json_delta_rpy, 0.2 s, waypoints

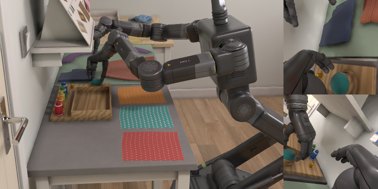R 641 -260 909, 27 50 -82, 39 72 57, 96, tips 15 -12 123, 21 106 124, 4 106 125, -13 107 122, -28 104 102. L 608 -99 844, 22 19 -96, -66 75 0, 57, tips 15 -10 125, 23 -82 126, 7 -82 126, -10 -40 66, -21 -39 60. Base. Camera 580 1683 1478, -9 -92 -38, -99 10 0

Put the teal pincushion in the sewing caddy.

{"right": {"position": {"x": -0.7, "y": 0.6, "z": 0.4}, "rotation": {"roll": 0.0, "pitch": 0.0, "yaw": -0.2}, "thumb": {"thumb_x": -0.1, "thumb_y": 0.1, "thumb_z": 0.0}}, "left": {"position": {"x": 0.3, "y": 2.2, "z": 10.1}, "rotation": {"roll": -7.7, "pitch": 8.3, "yaw": 0.9}, "grip": 0.22, "thumb": {"thumb_x": 0.0, "thumb_y": -17.5, "thumb_z": 0.0}, "index": {"index_x": 0.0, "index_y": 21.7, "index_z": 0.0}, "middle": {"middle_x": 0.0, "middle_y": 21.4, "middle_z": 0.0}, "little": {"little_x": 0.2, "little_y": 0.0, "little_z": 0.1}}, "base": {"forward": 0.3, "left": -0.2, "turn_left": 0.0}}
